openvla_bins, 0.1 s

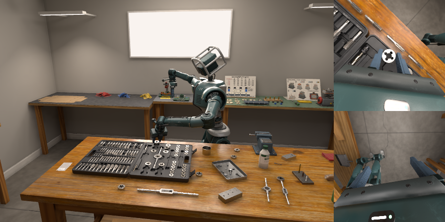R 52 -162 2299, 1 96 28, -7 -28 96, 110. L -73 212 1710, -19 68 71, 93 -11 35, 37. Base. Camera 756, -1 -96 -29

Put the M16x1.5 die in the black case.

128 128 128 128 128 128 255 128 130 128 128 128 128 62 128 128 128
